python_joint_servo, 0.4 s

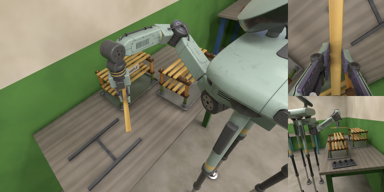R joints 17 114 -70 110 119 -99 -52, 521 291 1020, 1 1 -100, 48 87 1, 21. Torso joints 615. Base. Camera 40 485 1552, 58 -37 -73, -61 -78 -10
arm.servo_j([0.303, 1.994, -1.222, 1.913, 2.082, -1.720, -0.909])
arm.gripper.move(0.021)
torso.move(0.615)
base.move(0.000, 0.000, 0.000)

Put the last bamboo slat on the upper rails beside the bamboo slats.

arm.servo_j([0.614, 1.960, -1.097, 2.069, 2.151, -1.763, -0.833])
arm.gripper.move(0.000)
